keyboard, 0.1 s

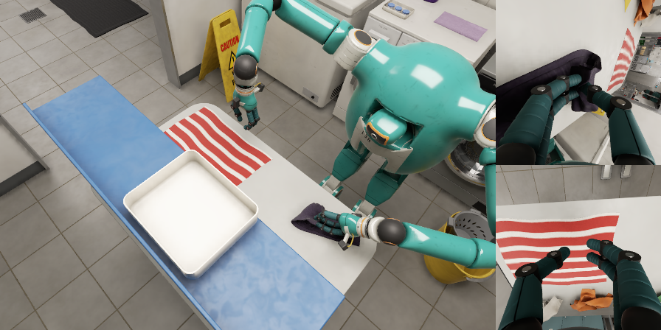R 7 836 737, 0 100 0, 71 0 -70, 24, tips 0 -21 145, 12 20 147, -12 20 147. L 260 951 412, -64 64 41, -55 -77 34, 0, tips 0 10 146, 12 -3 146, -12 -4 147. Base. Camera 1809, 2 83 55, 100 -2 0

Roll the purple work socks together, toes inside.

L> d2 s1 q1
